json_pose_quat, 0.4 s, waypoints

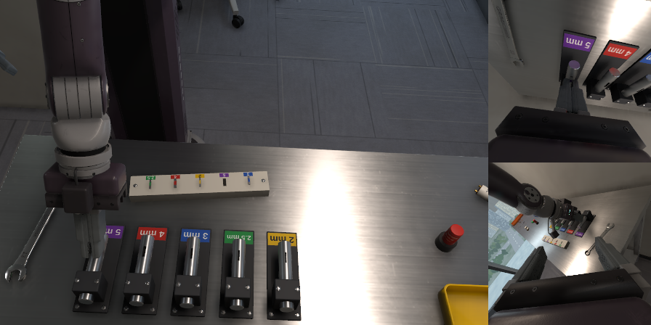R 357 -84 984, 53 76 -39, 65 -65 -38, 94. L 532 90 861, 51 0 -86, 0 100 0, 4. Camera 803 285 1443, -60 3 -80, -2 100 5
{"right": {"position": [0.357, -0.084, 0.984], "rotation": [0.354, -0.803, -0.220, -0.425], "gripper": 0.094}, "left": {"position": [0.532, 0.090, 0.861], "rotation": [0.264, -0.001, 0.964, 0.001], "gripper": 0.004}}

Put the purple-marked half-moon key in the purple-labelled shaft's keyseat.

{"right": {"position": [0.358, -0.084, 0.984]}, "left": {"position": [0.532, 0.090, 0.859], "rotation": [0.261, 0.000, 0.965, 0.000], "gripper": 0.000}}
